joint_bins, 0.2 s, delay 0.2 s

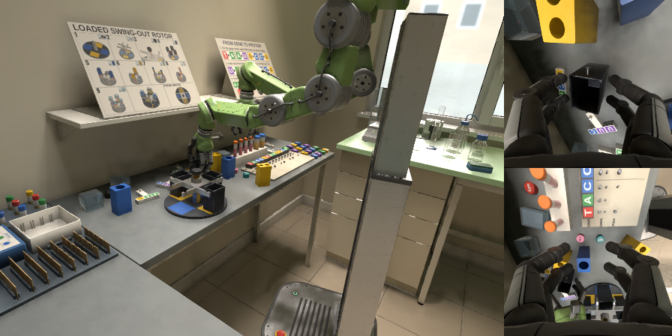R joints -8 -20 66 68 61 -149 -96, 463 -146 186, 0 0 -100, -97 25 0, 52, tips 19 -33 146, 18 34 147, -18 33 146, -18 -33 146. L joints -18 4 50 34 28 -81 7, 597 9 68, 27 -17 -95, -80 51 -32, 63, tips 18 39 147, 18 -39 147, -18 -39 146, -18 39 147. Torso joints 812. Base. Camera -13 1083 527, 31 -88 -35, -93 -35 7

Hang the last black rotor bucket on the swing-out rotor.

128 128 128 128 128 128 128 105 128 128 128 128 128 128 128 128 128 128 128 128 128 128 128 128 128 128 128 112 128 123 128 128 133 129 128 134 128 128 122 128 128 128 128 128
